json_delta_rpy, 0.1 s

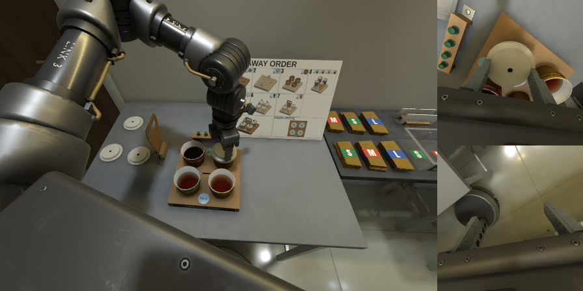R 338 -506 1060, 0 0 -100, 0 -100 0, 110. L 443 146 911, 0 0 -100, -77 -64 0, 64. Base. Head 23 53. Camera 119 29 1379, 56 24 -80, 39 -92 0

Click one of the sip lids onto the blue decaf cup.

{"left": {"grip": 0.79}}
